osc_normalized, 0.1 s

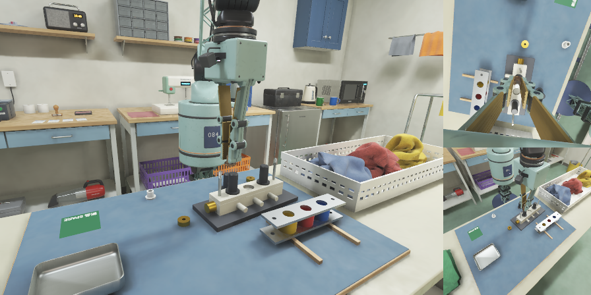R 773 -295 182, -1 2 -100, -100 -9 1, 18. Base. Camera 1240 -587 354, -83 47 -29, 49 87 3

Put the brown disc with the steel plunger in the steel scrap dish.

[0.035, -0.164, -0.004, 0.000, 0.000, 0.000, 0.84, 0.000, 0.000, 0.000]
